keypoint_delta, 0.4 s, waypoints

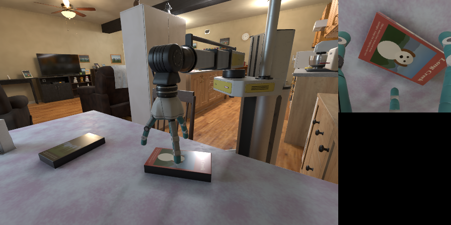R -9 231 424, 0 100 0, 97 0 -25, 142, tips 0 -82 147, 71 41 147, -71 41 147. Camera 302, -1 29 96, 100 3 0

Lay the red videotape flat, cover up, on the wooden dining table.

R500500494i500500500m500500500
